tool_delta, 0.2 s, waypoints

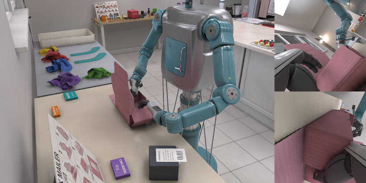R -105 683 1284, -77 55 -32, 38 0 -92, 0, tips 13 41 123, 17 53 124, 4 53 125. L 16 627 1019, -50 70 51, 29 69 -66, 75, tips 15 -1 125, 21 -92 126, 4 -91 126. Base. Camera 718, -1 44 90, 100 3 0

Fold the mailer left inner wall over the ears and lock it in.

R507497504500498500500t506526488i502482492m501493496 L503490516503500500501t500500500i500500500m500501500 B500500500
